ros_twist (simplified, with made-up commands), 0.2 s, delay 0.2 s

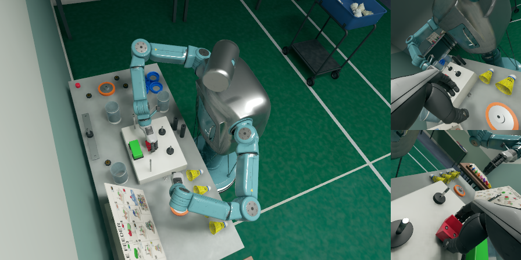R 452 -3 95, 2 0 -100, -1 100 0, 43, tips 15 18 124, 21 76 125, 4 76 125. L 440 298 220, 0 0 -100, 26 96 0, 44, tips 15 -17 124, 21 -76 125, 4 -76 125. Base. Camera 657 614 1330, -31 -42 -85, -91 40 13

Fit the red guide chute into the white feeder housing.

right_twist: {linear: {x: 0.002, y: 0.002, z: 0.035}, angular: {x: 0.00, y: 0.00, z: 0.00}}
right_gripper: {position: 0.048}
right_thumb: {thumb_x: -0.001, thumb_y: -0.009, thumb_z: 0.001}
right_index: {index_x: 0.000, index_y: 0.010, index_z: 0.001}
right_middle: {middle_x: 0.000, middle_y: 0.008, middle_z: 0.001}
left_twist: {linear: {x: -0.029, y: 0.040, z: -0.201}, angular: {x: 0.01, y: -0.01, z: 0.02}}
left_gripper: {position: 0.044}
left_thumb: {thumb_x: 0.000, thumb_y: 0.000, thumb_z: 0.000}
left_index: {index_x: 0.000, index_y: 0.000, index_z: 0.000}
left_middle: {middle_x: 0.000, middle_y: 0.000, middle_z: 0.000}
cmd_vel: {linear: {x: 0.000, y: 0.000}, angular: {z: 0.00}}
